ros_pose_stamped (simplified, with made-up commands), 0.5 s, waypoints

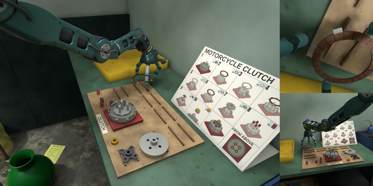R 682 -73 76, 0 0 -100, -77 63 0, 113, tips 0 -40 152, 65 37 153, -69 40 152. Base. Camera -96 -453 546, 73 40 -56, 49 -87 1
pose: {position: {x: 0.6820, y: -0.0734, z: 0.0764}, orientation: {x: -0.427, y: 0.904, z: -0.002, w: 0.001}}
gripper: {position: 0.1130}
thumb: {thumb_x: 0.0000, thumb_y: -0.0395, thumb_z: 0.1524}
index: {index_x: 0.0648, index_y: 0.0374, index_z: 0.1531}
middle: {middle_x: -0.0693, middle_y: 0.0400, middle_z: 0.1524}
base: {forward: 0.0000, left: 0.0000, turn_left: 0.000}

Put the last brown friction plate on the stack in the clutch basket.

pose: {position: {x: 0.6823, y: -0.0735, z: 0.1273}, orientation: {x: -0.427, y: 0.904, z: 0.001, w: -0.002}}
gripper: {position: 0.0971}
thumb: {thumb_x: 0.0000, thumb_y: -0.0394, thumb_z: 0.1524}
index: {index_x: 0.0575, index_y: 0.0338, index_z: 0.1549}
middle: {middle_x: -0.0626, middle_y: 0.0362, middle_z: 0.1546}
